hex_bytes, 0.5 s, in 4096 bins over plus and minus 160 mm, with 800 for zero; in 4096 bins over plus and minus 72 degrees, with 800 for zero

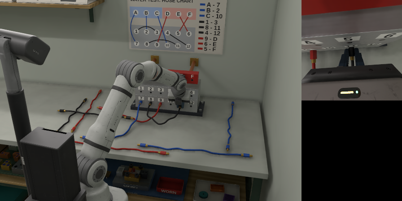R 152 824 1636, 12 85 51, 97 0 -23, 16. Base. Camera 1739, 0 44 90, 100 1 0

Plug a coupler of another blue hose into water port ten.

7DD8796E47B97FE86EAD37FC800800
